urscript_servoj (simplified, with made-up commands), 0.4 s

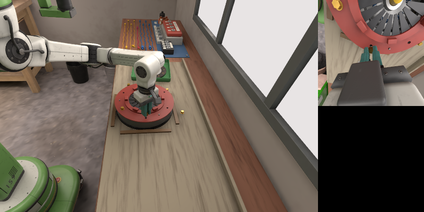R joints -76 63 86 110 -65 -103 -162, 711 118 133, 0 0 -100, 75 66 0, 13. Torso joints 544. Base. Camera 734 -451 696, 4 73 -68, 100 0 6
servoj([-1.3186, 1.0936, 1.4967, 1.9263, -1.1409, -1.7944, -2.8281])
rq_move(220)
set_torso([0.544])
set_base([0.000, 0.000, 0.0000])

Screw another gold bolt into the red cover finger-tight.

servoj([-1.3238, 1.0799, 1.5114, 1.9191, -1.1222, -1.7825, -2.8195])
rq_move(233)
set_base([0.000, 0.000, 0.0002])
